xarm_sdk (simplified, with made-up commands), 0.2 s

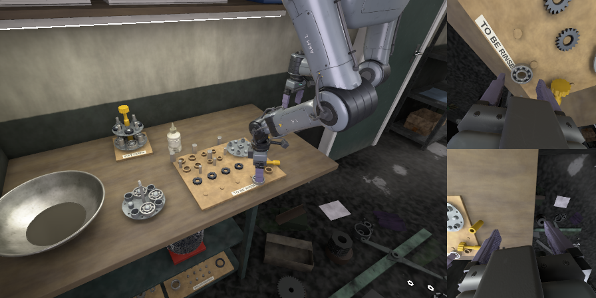R 274 -281 1001, 0 0 -100, 0 -100 0, 94. L 96 110 880, -8 -7 -99, 65 -76 0, 68. Base. Camera -345 695 1519, 60 -53 -60, -63 -77 4
right.set_servo_cartesian([273.6, -281.0, 1001.2, -180.0, 0.0, 0.0])
right.set_gripper_position(850)
left.set_servo_cartesian([96.2, 110.4, 879.8, -179.9, 6.0, 40.6])
left.set_gripper_position(616)
base.move(0.0, 0.0, 0.0)

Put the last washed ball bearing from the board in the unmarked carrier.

left.set_servo_cartesian([97.2, 111.5, 863.8, -179.9, 6.0, 40.6])
base.move(-0.1, 0.0, 0.0)
